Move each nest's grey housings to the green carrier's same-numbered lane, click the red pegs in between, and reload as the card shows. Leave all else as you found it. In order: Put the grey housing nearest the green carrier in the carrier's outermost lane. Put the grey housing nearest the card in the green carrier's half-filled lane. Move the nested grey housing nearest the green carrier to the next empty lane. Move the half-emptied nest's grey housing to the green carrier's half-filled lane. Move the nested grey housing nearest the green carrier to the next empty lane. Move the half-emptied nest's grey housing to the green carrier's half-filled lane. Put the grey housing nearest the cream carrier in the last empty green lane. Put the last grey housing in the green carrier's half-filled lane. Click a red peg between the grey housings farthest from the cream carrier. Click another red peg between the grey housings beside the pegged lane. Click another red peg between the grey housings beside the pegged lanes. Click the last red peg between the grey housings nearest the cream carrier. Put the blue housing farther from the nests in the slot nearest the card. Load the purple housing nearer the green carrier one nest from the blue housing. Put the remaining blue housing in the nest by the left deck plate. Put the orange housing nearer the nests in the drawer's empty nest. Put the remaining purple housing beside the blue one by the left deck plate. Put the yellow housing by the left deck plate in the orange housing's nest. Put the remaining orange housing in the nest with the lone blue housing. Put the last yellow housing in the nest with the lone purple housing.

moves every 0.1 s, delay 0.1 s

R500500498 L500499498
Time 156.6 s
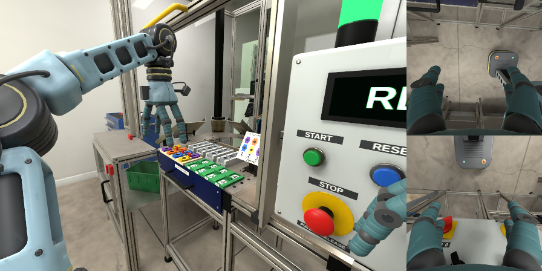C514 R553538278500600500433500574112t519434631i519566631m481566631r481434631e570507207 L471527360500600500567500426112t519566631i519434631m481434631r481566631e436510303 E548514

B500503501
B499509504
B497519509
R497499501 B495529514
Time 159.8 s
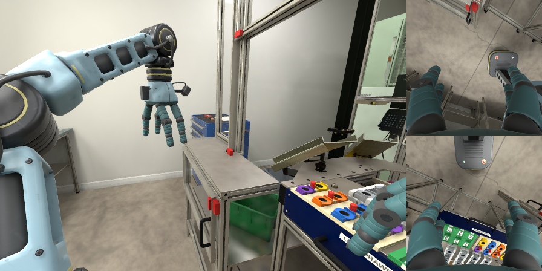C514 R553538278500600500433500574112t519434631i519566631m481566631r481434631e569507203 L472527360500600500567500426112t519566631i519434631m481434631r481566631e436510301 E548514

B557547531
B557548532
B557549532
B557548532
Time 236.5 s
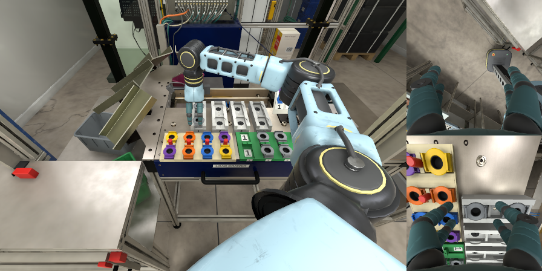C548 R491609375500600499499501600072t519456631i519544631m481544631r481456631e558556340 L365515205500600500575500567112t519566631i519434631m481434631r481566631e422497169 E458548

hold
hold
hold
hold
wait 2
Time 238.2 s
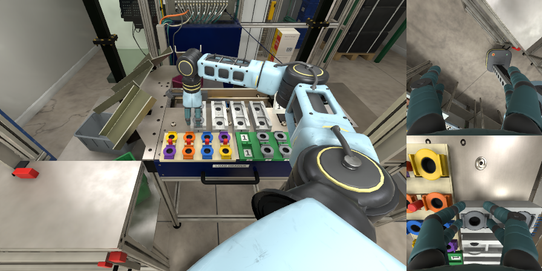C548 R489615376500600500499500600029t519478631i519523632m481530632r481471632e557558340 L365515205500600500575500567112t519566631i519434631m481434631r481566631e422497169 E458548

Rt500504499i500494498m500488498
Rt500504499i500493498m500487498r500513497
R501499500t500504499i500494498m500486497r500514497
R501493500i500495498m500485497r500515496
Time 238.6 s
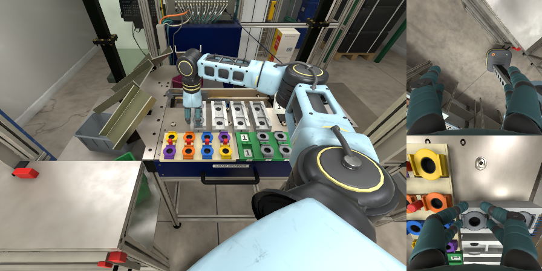C548 R489615376500600500499500600017t519483630i519517629m481529631r481472631e557558340 L365515205500600500575500567112t519566631i519434631m481434631r481566631e422497169 E458548

R501486500t500503499i500495498m500484496r500516496
R501475499t500503499i500496499m500482496r500518496
R501468498t500503499i500496499m500481495r500519495
R505472495i500497499
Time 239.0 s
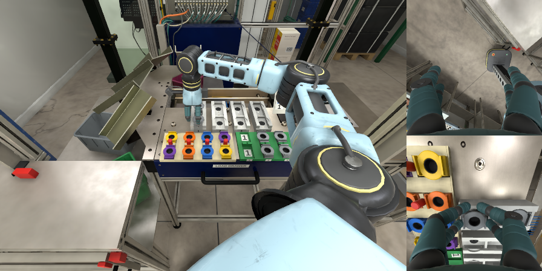C548 R489613376500600500499500600009t519487629i519512627m481529631r481472631e557557340 L365515205500600500575500567112t519566631i519434631m481434631r481566631e422497169 E458548

R510480492
R519490486
R527496479
R538498471
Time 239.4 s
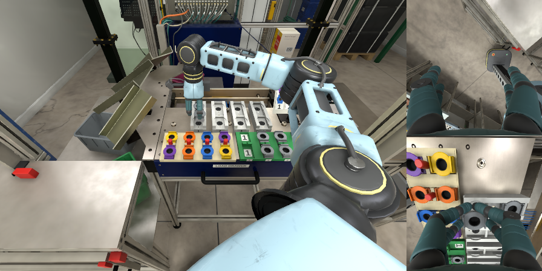C548 R492605374500600500499500600003t519489628i519508626m481529631r481472631e560555339 L365515205500600500575500567112t519566631i519434631m481434631r481566631e422497169 E458548

R546499464
R553499459
R556500457
R558500455499501499500
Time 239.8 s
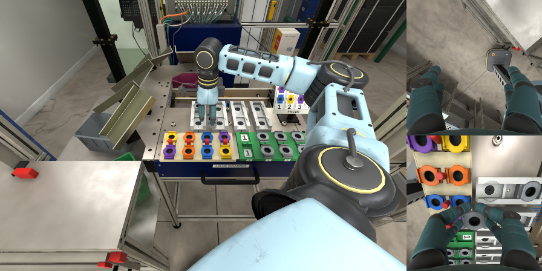C548 R502604366499600501499499600003t519489628i519508626m481529631r481472631e574555333 L365515205500600500575500567112t519566631i519434631m481434631r481566631e422497169 E458548

R558500455
R557499456e550493448
R553501459e544496446
R543508466
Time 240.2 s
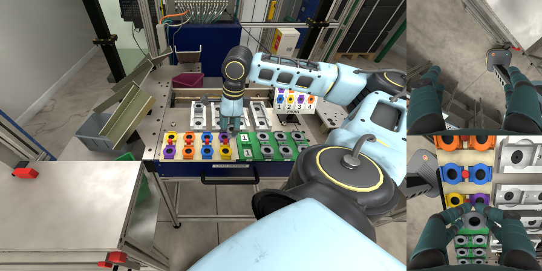C548 R519604353500600501499499600003t519489628i519508626m481529631r481472631e591552318 L365515205500600500575500567112t519566631i519434631m481434631r481566631e422497169 E458548

R531517474
R519521484
R510520491
R505513496
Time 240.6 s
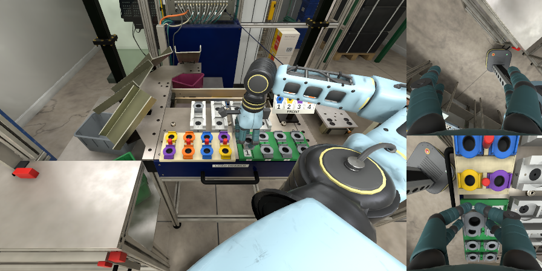C548 R532607343500600501500499600003t519489628i519508626m481529631r481472631e600551306 L365515205500600500575500567112t519566631i519434631m481434631r481566631e421497170 E458548

hold
hold
hold
R501500499
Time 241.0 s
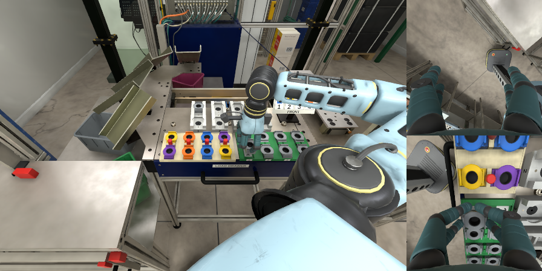C548 R534612341500600500500500600003t519489628i519508626m481529631r481472631e600551305 L365515205500600500575500567112t519566631i519434631m481434631r481566631e421497169 E458548

hold
R501501499
R501508499
R501515499500501500500
R501518499
R500516499
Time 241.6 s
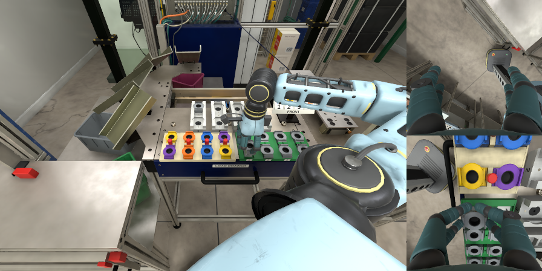C548 R534614341500600500500500600003t519489628i519508626m481529631r481472631e600551305 L365515205500600500575500567112t519566631i519434631m481434631r481566631e421497169 E458548

hold
hold
hold
hold
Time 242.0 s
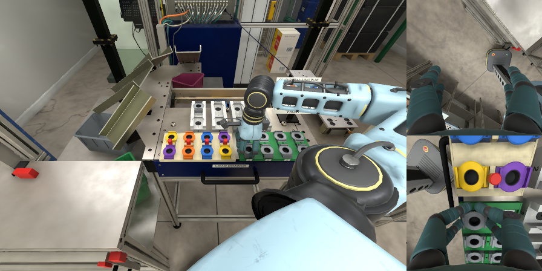C548 R534618341500600500501500600003t519489628i519508626m481529631r481472631e600550305 L365515205500600500575500567112t519566631i519434631m481434631r481566631e421497169 E458548

R501500499
Rt500495501i500506502m500486497r500513497
Rt500486503i500516504m500496499r500503499
Rt500480503i500523504m500503500r500496500
Rt500484502i500519503m500504500r500496500
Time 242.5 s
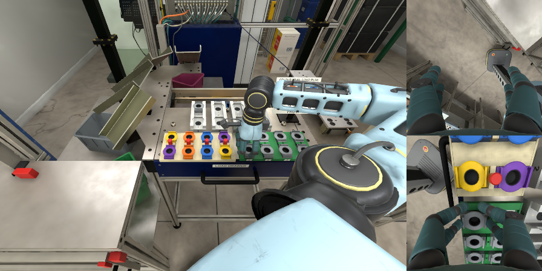C548 R534618341500600500501500600021t519480630i519517629m481529631r481471631e600550305 L365515205500600500575500567112t519566631i519434631m481434631r481566631e421497169 E458548

Rm500504500r500496500
Rm500502500
Rr500499500
hold
hold
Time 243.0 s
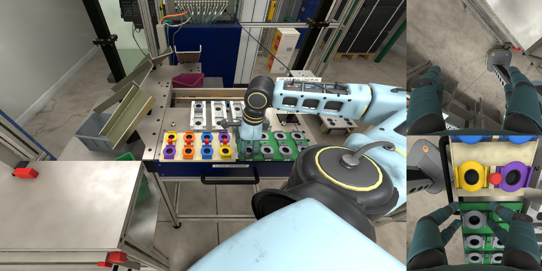C548 R534618341500600500501500600048t519468631i519532631m481533631r481467631e600550305 L365515205500600500575500567112t519566631i519434631m481434631r481566631e421497169 E458548

R500492499t500488500i500512500m500511500r500489500
R500483499
R500473499
R500469500
R497474504m500502500
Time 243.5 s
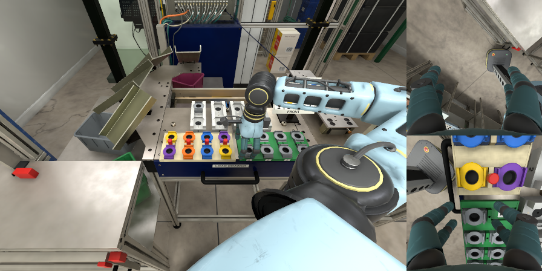C548 R534614341500600500501500600069t519457631i519542631m481542631r481458631e600550305 L365515205500600500575500567112t519566631i519434631m481434631r481566631e421497169 E458548

R493482509
R486491518
R479496526
R471499536
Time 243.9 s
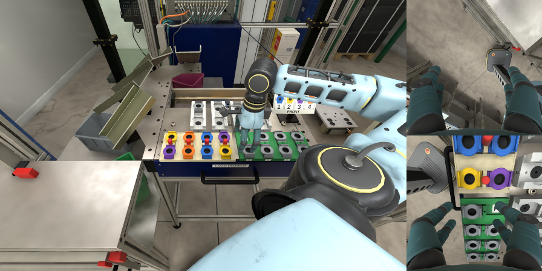C548 R532607344500600500501500600072t519456631i519544631m481543631r481457631e599551307 L365515205500600500575500567112t519566631i519434631m481434631r481566631e421497169 E458548

R465499544
R460499550
R457500553
R455500555
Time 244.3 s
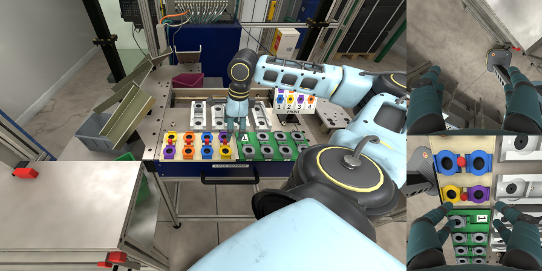C548 R523607356501600499501501600072t519456631i519544631m481544631r481457631e589552320 L365515205500600500575500567112t519566631i519434631m481434631r481566631e421497169 E458548

R454500556e446506539
R454500556e442503536
R455499556
R456499554
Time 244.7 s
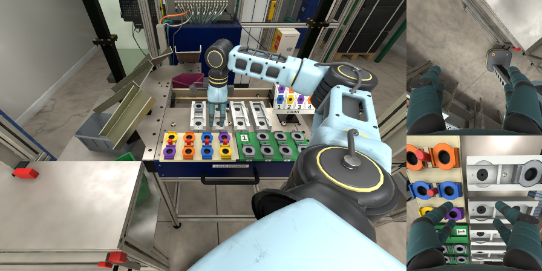C548 R509608374500600498501502600072t519456631i519544631m481544631r481457631e573555333 L365515205500600500575501567112t519566631i519434631m481434631r481566631e422497169 E458548

R459499552
R464503545
R470506538
R478509528
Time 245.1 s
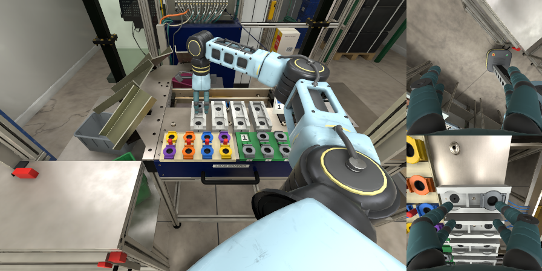C548 R496607390501600498501502600072t519456631i519544631m481544631r481457631e554555341 L365515205500600500575500567112t519566631i519434631m481434631r481566631e422497169 E458548

R485510519
R492508511
hold
hold
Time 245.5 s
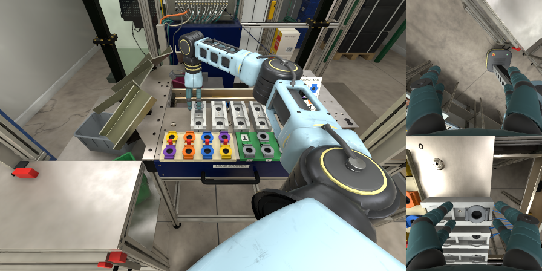C548 R490610397500600499501501600072t519456631i519544631m481544631r481457631e542556342 L366515205500600500575500567112t519566631i519434631m481434631r481566631e422497169 E458548

hold
hold
R501508500t500506500i500494500m500494500r500506500
R500516500t500512500i500488500m500488500r500512500
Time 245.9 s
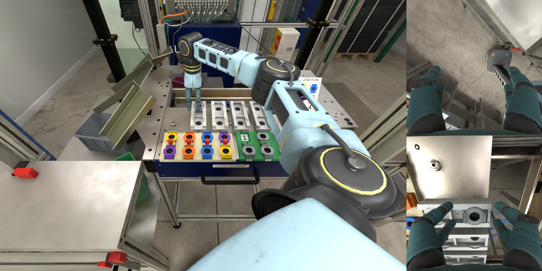C548 R489611398500600500501500600072t519456631i519544631m481543631r481457631e542556342 L366515205500600500575500567112t519566631i519434631m481434631r481566631e422497169 E458548

R500516500t500512500i500488500m500488500r500512500
Rt500512500i500488500m500488500r500512500
Rt500512500i500488500m500488500r500512500
Rt500511500i500488500m500500499r500508500
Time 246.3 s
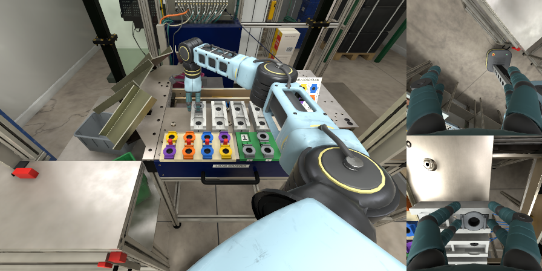C548 R489615398500600500501500600047t519469631i519532631m481532631r481468631e541558342 L366515205500600500575500567112t519566631i519434631m481434631r481566631e422497169 E458548

R501501498t500500499i500497499m500495499r500504499
Rt500500499i500496498m500488498r500508498
Ri500497498m500487498r500508498
Rt500502499i500495498m500486497r500509497
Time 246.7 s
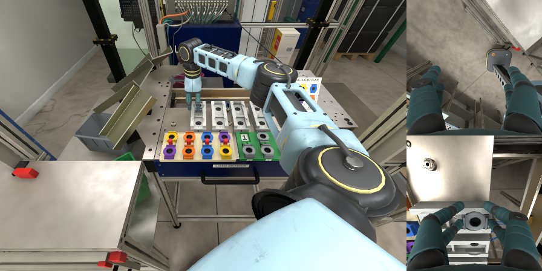C548 R489615399500600500500500600031t519476630i519523630m481533631r481472631e541558342 L365515205500600500575500567112t519566631i519434631m481434631r481566631e422497169 E458548

Rt500503499i500496499m500485497r500511497
R501499499t500503499i500496499m500483497r500512497
R501493499t500503499i500496499m500482496r500513497
R501486499i500495499m500481496r500514497
R501474499i500497499
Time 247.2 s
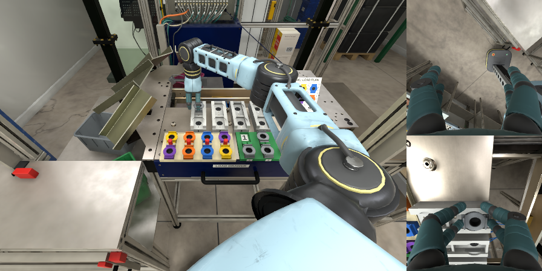C548 R489615399501600500500500600022t519479629i519517628m481532631r481473631e541558342 L365515205500600500575500567112t519566631i519434631m481434631r481566631e422497169 E458548

R501467498t500506499i500493498m500479495r500519495
R504471495
R509480491i500496499e513492500
R516490485e525493499
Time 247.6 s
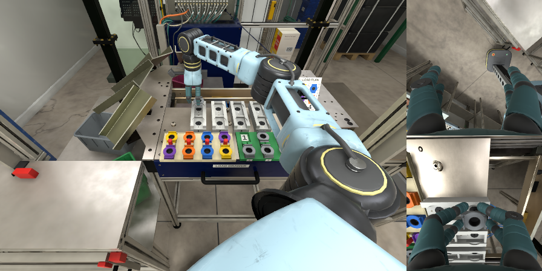C548 R489607398500600500501500600011t519484628i519511627m481529631r481472631e542555342 L366515205500600500575500567112t519566631i519434631m481434631r481566631e422497169 E458548

R523496479e535496496
R532498472
R539499465
R545500460
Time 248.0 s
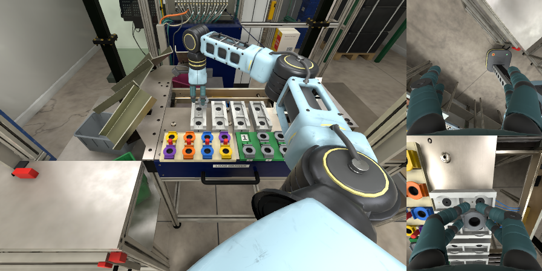C548 R495604393500600500500500600008t519486628i519510627m481529631r481472631e552554341 L366515205500600500575500567112t519566631i519434631m481434631r481566631e422497169 E458548

R547500456
R549500455
R549500455
R549499455
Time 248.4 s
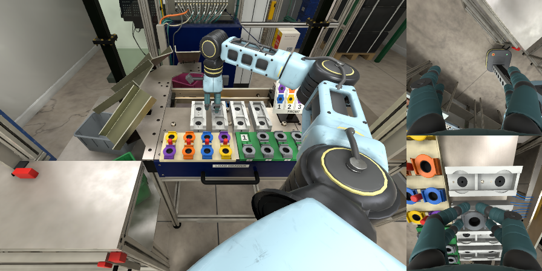C548 R509604381500600501500499600008t519486628i519510627m481529631r481472631e570554335 L365515205500600500575500567112t519566631i519434631m481434631r481566631e422497169 E458548

R549499455
R548499456
R545501458
R536508466499500500500
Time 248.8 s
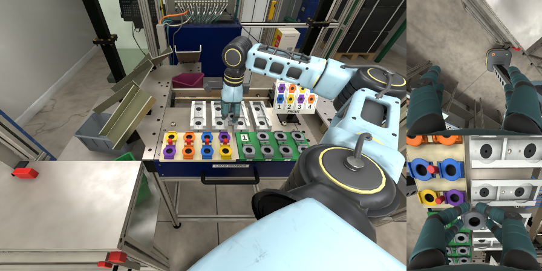C548 R523604367500600501501499600008t519486628i519510627m481528631r481472631e587553323 L365515205500600500575500567112t519566631i519434631m481434631r481566631e422497169 E458548

R526516475
R516520485
R509520492
R505513496
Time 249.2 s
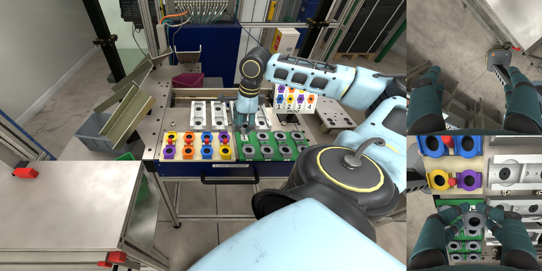C548 R533608359500600501501499600008t519486628i519510627m481528631r481472631e595551314 L365515205500600500575500567112t519566631i519434631m481434631r481566631e421497169 E458548

hold
R501502498
hold
hold
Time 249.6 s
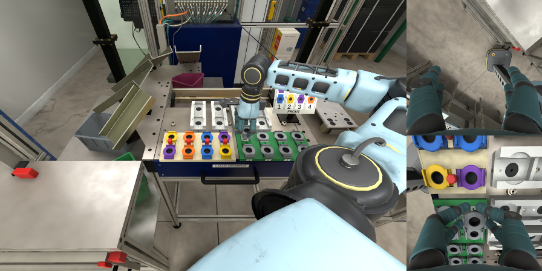C548 R534611358500600500501500600008t519486628i519510627m481528631r481472631e596551313 L365515205500600500575500567112t519566631i519434631m481434631r481566631e421497169 E458548

hold
R500508499500499500500
R500515499
R500518499
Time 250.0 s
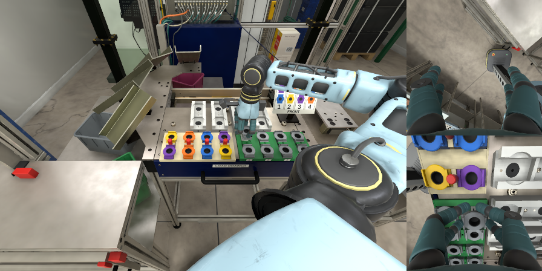C548 R534613358500600500500500600008t519486628i519510627m481528631r481472631e595551313 L365515205500600500575500567112t519566631i519434631m481434631r481566631e421497169 E458548

R500516499
hold
R500505499
hold
